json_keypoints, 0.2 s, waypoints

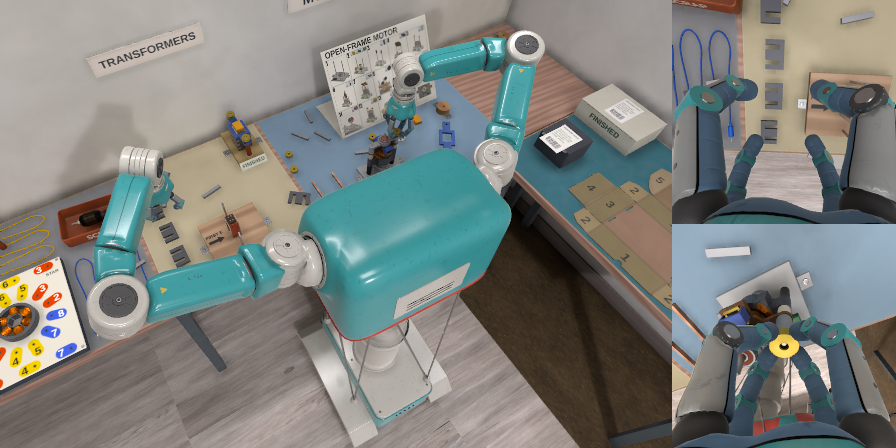R 371 -225 152, 0 1 -100, -92 -39 -1, 19, tips 0 -15 122, 15 0 123, 0 17 123, -16 0 123. L 374 461 230, 32 3 -95, 73 -64 22, 60, tips 0 37 123, 37 0 123, 0 -37 123, -37 0 123. Base. Camera -385 391 1128, 47 -26 -84, -47 -88 1
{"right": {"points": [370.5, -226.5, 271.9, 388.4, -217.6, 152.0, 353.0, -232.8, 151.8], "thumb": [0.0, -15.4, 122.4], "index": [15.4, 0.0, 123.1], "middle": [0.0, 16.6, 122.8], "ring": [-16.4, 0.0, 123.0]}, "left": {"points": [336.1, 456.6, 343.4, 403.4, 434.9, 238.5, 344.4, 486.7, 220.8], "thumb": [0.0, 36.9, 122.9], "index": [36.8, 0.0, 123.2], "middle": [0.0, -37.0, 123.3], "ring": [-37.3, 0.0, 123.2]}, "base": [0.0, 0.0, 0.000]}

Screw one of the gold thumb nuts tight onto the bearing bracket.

{"right": {"points": [369.1, -225.5, 272.6, 381.4, -225.5, 152.6, 357.7, -222.8, 152.5], "thumb": [0.0, -4.7, 117.0], "index": [-4.6, 1.0, 112.1], "middle": [0.0, -3.7, 111.8], "ring": [2.6, 0.5, 112.6]}, "left": {"points": [335.5, 456.9, 343.6, 402.8, 435.2, 238.7, 344.0, 486.9, 221.0], "thumb": [0.0, 37.5, 123.6], "index": [37.0, 0.0, 122.8], "middle": [0.0, -37.4, 122.9], "ring": [-37.2, 0.0, 123.1]}}
